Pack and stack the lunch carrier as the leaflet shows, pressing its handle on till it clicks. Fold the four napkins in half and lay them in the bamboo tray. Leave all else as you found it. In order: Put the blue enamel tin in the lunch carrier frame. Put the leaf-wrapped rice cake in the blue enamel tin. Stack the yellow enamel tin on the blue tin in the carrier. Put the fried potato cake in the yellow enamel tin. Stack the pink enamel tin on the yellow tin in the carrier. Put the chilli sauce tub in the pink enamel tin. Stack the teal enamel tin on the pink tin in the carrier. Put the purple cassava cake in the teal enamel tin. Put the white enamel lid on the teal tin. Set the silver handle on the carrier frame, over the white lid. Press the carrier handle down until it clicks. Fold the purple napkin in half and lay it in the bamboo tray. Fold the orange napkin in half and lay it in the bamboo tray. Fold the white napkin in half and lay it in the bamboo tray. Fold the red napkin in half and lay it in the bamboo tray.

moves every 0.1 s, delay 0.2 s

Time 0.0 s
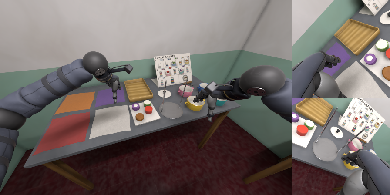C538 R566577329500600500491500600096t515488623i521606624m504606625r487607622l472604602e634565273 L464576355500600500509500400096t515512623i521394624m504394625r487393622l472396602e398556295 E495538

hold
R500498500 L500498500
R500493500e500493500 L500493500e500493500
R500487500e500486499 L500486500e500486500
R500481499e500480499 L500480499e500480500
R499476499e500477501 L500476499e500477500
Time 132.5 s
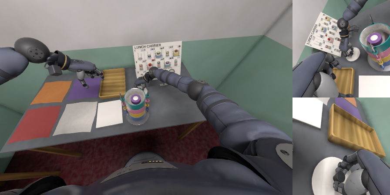C554 R490656382500600500404500526019t515529624i524562625m506563625r490541557l479541552e562585320 L438590338501600500425500434044t515494625i515413625m506456574r490460566l479461560e371548261 E491554

R500482499
R501480500
R500474500r500501499
R500468500
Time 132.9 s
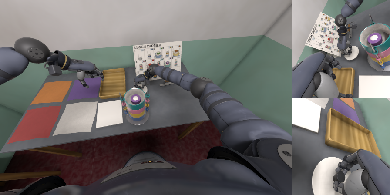C554 R490649382500600500404500527019t515529624i524562625m506563625r490542556l478542551e565582321 L438590338501600500425500434044t515494625i515413625m506456574r490460566l479461560e371548261 E491554

R500460500e511479506
R500455499e511476506
R500452499e510475505
R500452498e509475504
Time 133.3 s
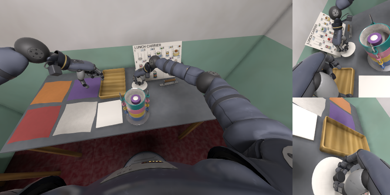C554 R490634382500600501404500527019t515529624i524562625m506563625r490543556l478542551e569576323 L438590338501600500425500434044t515494625i515413625m506456574r490460566l479461560e371548261 E491554

R500452493
R498453488
R498454485
R497454482
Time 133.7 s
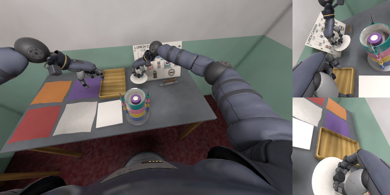C554 R490614380500600501404500527019t515529624i524562625m506563625r490543556l478542551e574565325 L438590338501600500425500434044t515494625i515413625m506456574r490460566l479461560e371548261 E491554

R498455480e509477500
R498458478499501500500e510475499
R498470471499507500500
R498484464500513500500
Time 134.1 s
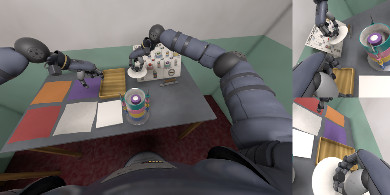C554 R489594372500600501404500527018t515529624i524562625m506563625r490543556l478542551e578556325 L438590338501600500425500434044t515494625i515413625m506456574r490460566l479461560e371548261 E491554

R499493461500516501500
R499498460499517501500
R498499460499517500500
R498500461499518500500
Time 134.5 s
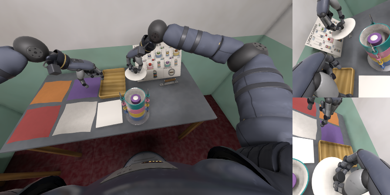C554 R488587357500600501411499545019t515529624i524562625m506563625r490543556l478542551e586547323 L438589338501600500425500434044t515494625i515413625m506456574r490460566l479461560e371548261 E491554

R498500462500517500500
R499500464500516500500
R499503470499514500500e492493503
R499507477499511500500e491495503
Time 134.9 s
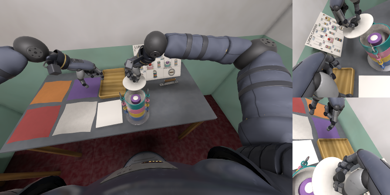C554 R488587340500600501425499566018t515529624i524562625m506563625r490543556l478542551e588544322 L438589338501600500425500434044t515494625i515413625m506456574r490460566l479461560e371548261 E491554

R499514485499506499500
R500519492499503499500
R500520497
R500520500
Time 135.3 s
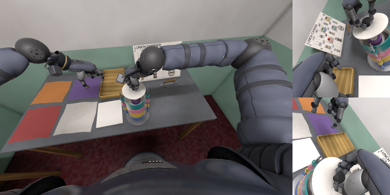C554 R487592331500600500435500576018t515529624i524562625m506563625r490543556l478542551e585544324 L438590338501600500425500434044t515494625i515413625m506456574r490460566l479461560e371548261 E491554

R500516500
R500509500
R500504499
hold
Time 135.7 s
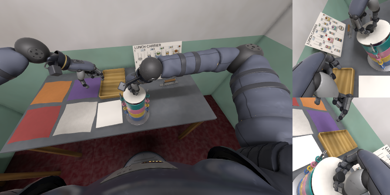C554 R487600331500600500435500576018t515529624i524562625m506563625r490543556l478542551e584549324 L438590338501600500425500434044t515494625i515413625m506456574r490460566l479461560e371548261 E491554

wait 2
R501501500
R501502500
R501504500
R500504500
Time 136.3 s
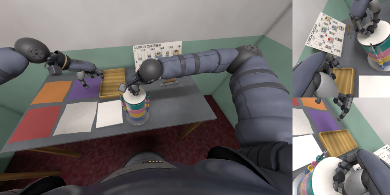C554 R487601331500600500435500576018t515529624i524562625m506563625r490543556l478542551e584550324 L438590338501600500425500434044t515494625i515413625m506456574r490460566l479461560e371548261 E491554

R500505500
R500504499
R500503499
R500502500
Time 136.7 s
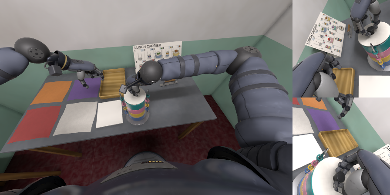C554 R488603331500600500435500576018t515529624i524562625m506563625r490543556l478542551e584551324 L438590338501600500425500434044t515494625i515413625m506456574r490460566l479461560e371548261 E491554

Ri498493498m500492497
hold
hold
Rt501507498i500496499m500496498
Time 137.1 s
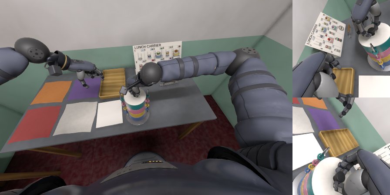C554 R488604331500600500435500576018t515529624i524562625m506563625r490543556l478542551e584552324 L438590338501600500425500434044t515494625i515413625m506456574r490460566l479461560e371548261 E491554

Rt500501500i501500500m499500500
Rt500499500i500502500m500502500
Rt500498500i500503500m500503500
Rt500497500i500504500m500504500
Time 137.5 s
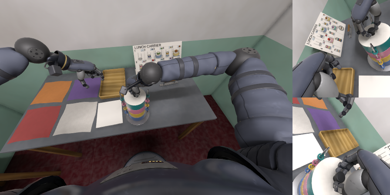C554 R488604331500600500435500576021t515528624i524563625m505563625r490543556l478542551e584552324 L438590338501600500425500434044t515494625i515413625m506456574r490460566l479461560e371548261 E491554

Rt500492500i500508500m500508500r500499502l500499501
Rt500491500i500511500m500510500r500498506l501498505
Rm501508500r500499505l500499504
Rr500499503l501498504
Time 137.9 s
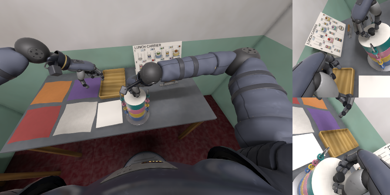C554 R488604331500600500435500576029t515524624i524568625m505568625r490542556l478542551e584552324 L438590338501600500425500434044t515494625i515413625m506456574r490460566l479461560e371548261 E491554

Rr500500502l500499504
Rr500500502l501499504
Rr500500502l500500503
Rr500500502
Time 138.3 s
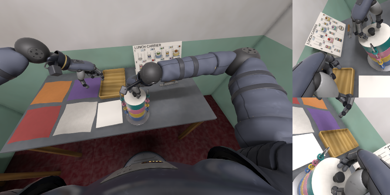C554 R488604331500600500435500576044t515517624i524576625m506576625r490540561l479539556e584552324 L438590338501600500425500434044t515494625i515413625m506456574r490460566l479461560e371548261 E491554

Rr500500502
Rr500500502
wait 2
R500497500r500500501
R500492500
R500484500
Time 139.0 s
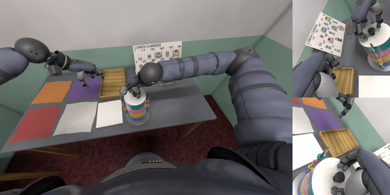C554 R488604331500600500435500576044t515517624i524576625m506576625r490541565l478539559e584552324 L438590338501600500425500434044t515494625i515413625m506456574r490460566l479461560e371548261 E491554

R501478500e501483499
R503474502500501500500
R506472507500502500500t500499500m500501500
R514479518500504500500
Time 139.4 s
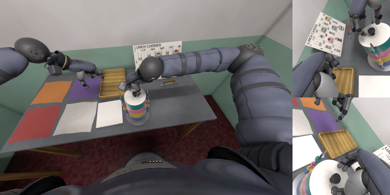C554 R488595331500600500435500576044t515517624i524576625m506576625r490541566l478539559e585545323 L438589338501600500425500434044t515494625i515413625m506456574r490460566l479461560e371548261 E491554

R523490529500506500500i500501500m500501500
R528497535500507500500
R530500537500507500500t500499500i500502500m500501500
R530501538500508500500
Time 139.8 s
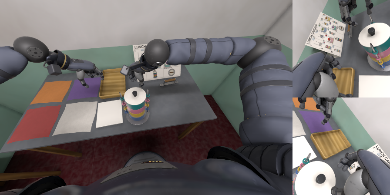C554 R494588339500600500440500580046t515516624i524577625m506577626r490541566l478539559e590543322 L438589338501600500425500434044t515494625i515413625m506456574r490460566l479461560e371548261 E491554

R530501538500508500500t500498500m500502500e518502491
R530502538501508500500e514499492
R531505537501508500500
R531512534500507500500
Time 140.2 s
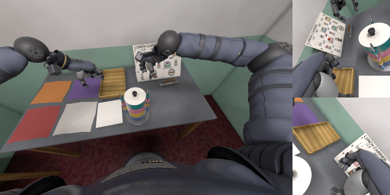C554 R506589355500600499449500586048t515515624i524578625m506578626r490541566l478539559e598545317 L438589338501600500425500434044t515494625i515413625m506456574r490460566l479461560e371548261 E491554

R530519532500505500500
R529524531501504500500
R529526530501504500500
R529526529500504500500
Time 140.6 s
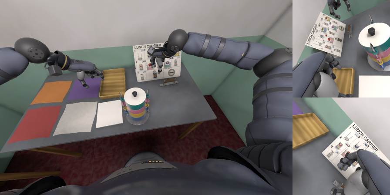C554 R520594370500600499458500591050t515514624i524578625m506580626r490541566l478539559e604548314 L438590338501600500425500434044t515494625i515413625m506456574r490460566l479461560e371548261 E491554

R528526528500504500500
R528526528501504500500e501509499
R529527529501504500500e500507500
R529526529501504500500
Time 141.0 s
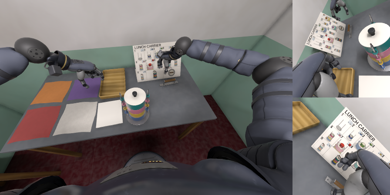C554 R532605383500600499463500593050t515514624i524578625m506580626r490541566l478539559e606553313 L438590338501600500425500434044t515494625i515413625m506456574r490460566l479461560e371548261 E491554

R528526529500504500500
R528525528500504500500
R526525526501504500500
R521524521501504500500
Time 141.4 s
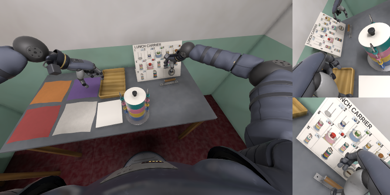C554 R546617398500600499470501595050t515514624i524578625m506580626r490541566l478539559e604558314 L438589338501600500425500434044t515494625i515413625m506456574r490460566l479461560e371548261 E491554

R515525515
R508525509
R504525505
R502525502
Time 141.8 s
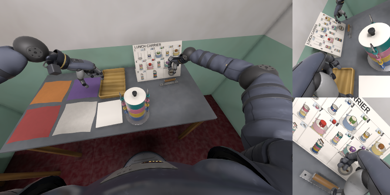C554 R554627405499600500474500596050t515514624i524578625m506580626r490541566l478539559e601562315 L438589338500600500425500434044t515494625i515413625m506456574r490460566l479461560e371548261 E491554

R501523500e494507501
R500517500
R499510499500501500500
R500505499
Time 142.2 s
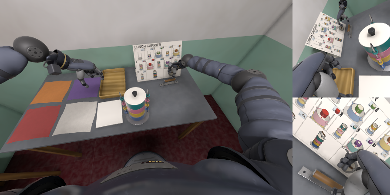C554 R555640407500600500474500596050t515514624i524578625m506580626r490541566l478539559e598568316 L438589338501600500425500434044t515494625i515413625m506456574r490460566l479461560e371548261 E491554

hold
hold
hold
R500503500t500501500m500499500
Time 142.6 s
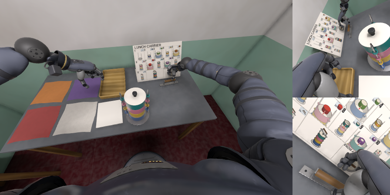C554 R555642407500600500474500597050t515514624i524578625m506580626r490541566l478539559e598569316 L438590338501600500425500434044t515494625i515413625m506456574r490460566l479461560e371548261 E491554

R500507500
R500512500t500506500i499497500m500497500r500500499
R500516500t500503500i500497500m500496500r500499500
R500518500t500504500i500498500m500498500
R500518500t500501500i500498500m500498500
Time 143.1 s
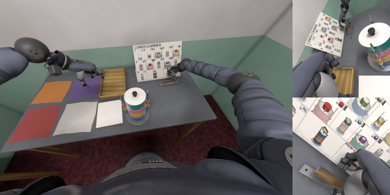C554 R555645407500600500474500597047t515516624i524578625m506578626r490541566l478539559e597570316 L438590338501600500425500434044t515494625i515413625m506456574r490460566l479461560e371548261 E491554

R500513500t500504500i500498500m500498500r500501500
R500509500t500499500i500499500m500499500
R500504500t500499500
Rt500499500
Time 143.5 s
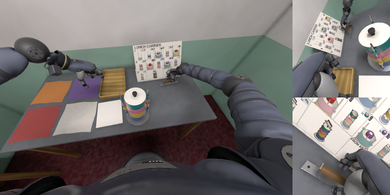C554 R555652407500600500474500597039t515520624i524574625m506574625r490540566l478539559e594575316 L438590338501600500425500434044t515494625i515413625m506456574r490460566l479461560e371548261 E491554

hold
hold
Rt500504500i500496500m500495500
Rt500505500i500495500
Rt500505500i500495500m500494500
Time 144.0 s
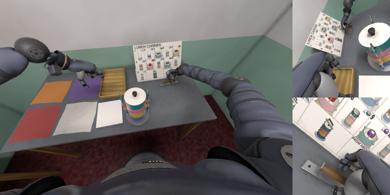C554 R555653407500600500474500597040t515519624i524575625m506575626r490541566l478539559e594575316 L438590338501600500425500434044t515494625i515413625m506456574r490460566l479461560e371548261 E491554

Rt500504500i500495500m500494500
Rt500504500i500495500m500494500
Rt500504500i500495500m500494500
Rt500504500i500495500m500494500
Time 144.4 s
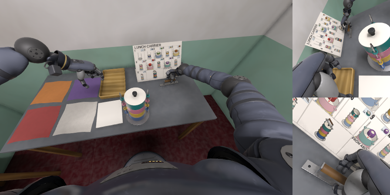C554 R555653407500600500474500597027t515525624i524568625m506566626r490541566l478539559e594575316 L438590338501600500425500434044t515494625i515413625m506456574r490460566l479461560e371548261 E491554

Rt500504500i500495500m500494500
Rt500504500i500495500m500499500
Rt499500500i500494500m500500499
Rt500507498i499497499m500495498
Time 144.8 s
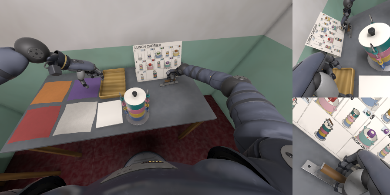C554 R555653407500600500474500597018t515529625i524562626m506561626r490541566l478539559e594575316 L438590338501600500425500434044t515494625i515413625m506456574r490460566l479461560e371548261 E491554

Rt502522493i498490496m499487495r500500498l500500498
Rt504535485i497484493m499482492r500500497l501500497
Rt505538482i497482492m499481490
Rt505538482i497481492m498481490r500500497l501501497
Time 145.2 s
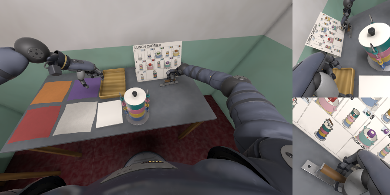C554 R555653407500600500475500597015t515530624i524560625m506560625r490541566l478539559e594575316 L438590338501600500425500434044t515494625i515413625m506456574r490460566l479461560e371548261 E491554

Rr500500497
Ri496482492m494481490l500500498
Rt504538481r499500497l500500498
hold
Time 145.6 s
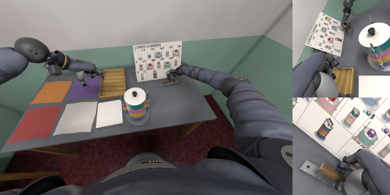C554 R555653407500600500475500597013t516531624i525559625m511559625r491541562l479540555e594575316 L438590338501600500425500434044t515494625i515413625m506456574r490460566l479461560e371548261 E491554

Rr500501497l500501498
hold
hold
Rm494480489r500501498l500501499
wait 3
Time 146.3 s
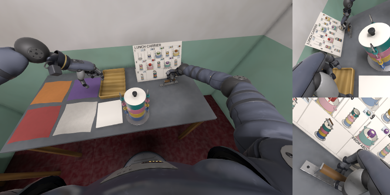C554 R555653407500600500474500597013t516531624i525559625m510559625r490542557l478541552e594575316 L438590338501600500425500434044t515494625i515413625m506456574r490460566l479461560e371548261 E491554

hold
Rt505538482i496483493m494479489r499501500
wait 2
R500495499
R500491499
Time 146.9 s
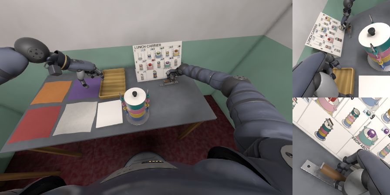C554 R555653407500600500474500597013t516531624i524559625m509559625r490543556l478541551e594575316 L438590338501600500425500434044t515494625i515413625m506456574r490460566l479461560e371548261 E491554

R500487500
R500484500
R499481499
R499479498
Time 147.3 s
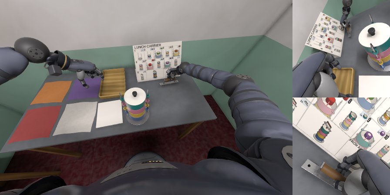C554 R555648407500600500475500597013t517531624i524559625m509559625r490543556l478541551e596573316 L438590338501600500425500434044t515494625i515413625m506456574r490460566l479461560e371548261 E491554

R497474496e510483498
R494467493
R492460491
R490457488
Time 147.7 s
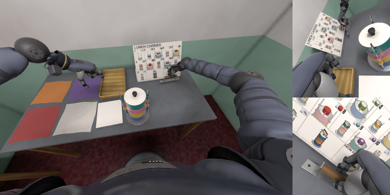C554 R554637405500600500475500597013t517531624i524559625m509559625r490543556l478541551e600566315 L438590338501600500425500434044t515494625i515413625m506456574r490460566l479461560e371548261 E491554

R484458482500501500500
R479463476500502500500
R475467473500502500500
R474468472500502500500e505484498
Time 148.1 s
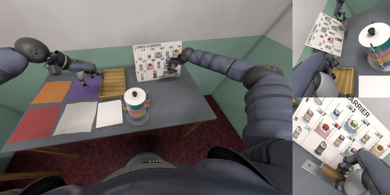C554 R548621399500600501476499597013t517531624i524559625m509559625r490543556l478541551e604561313 L438590338501600500425500434044t515494625i515413625m506456574r490460566l479461560e371548261 E491554

R474468471499503500500
R474468471499503500500
R473468471499502500500
R473469471499502500500
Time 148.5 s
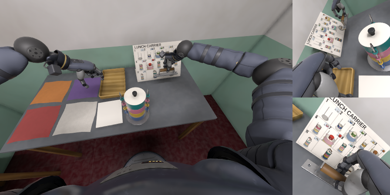C554 R538607387500600501480499598013t517531624i524559625m509559625r490543556l478541551e607554312 L438589338501600500425500434044t515494625i515413625m506456574r490460566l479461560e371548261 E491554

R474468471500503500500
R474468471e488483507
R473468471499502500500e486482508
R473469471499503500500e485481508
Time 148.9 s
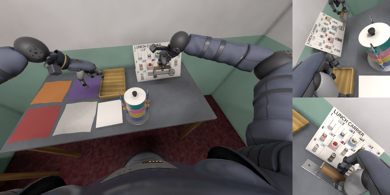C554 R525592373500600501484499599013t517531624i524559625m509559625r490543556l478541551e604547314 L438589338501600500425500434044t515494625i515413625m506456574r490460566l479461560e371548261 E491554

R473470471
R472473469500502499500t505538481i497483493m496479488
R470483467
R468492465
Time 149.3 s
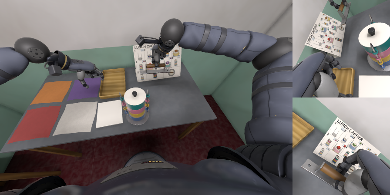C554 R513579360500600501487499599013t517531624i524559625m508559625r490543556l478541551e596539318 L438590338500600500425500434044t515494625i515413625m506456574r490460566l479461560e371548261 E491554

R467498463m499481489
R467499463e468490510
R469500466e467489508
R472500469
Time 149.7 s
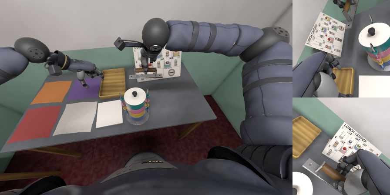C554 R499578344500600501488499599013t517531624i525559625m505558625r490543556l478541551e583535323 L438590338500600500425500434044t515494625i515413625m506456574r490460566l479461560e371548261 E491554

R477501474
R483503480
R490508489
R496513495
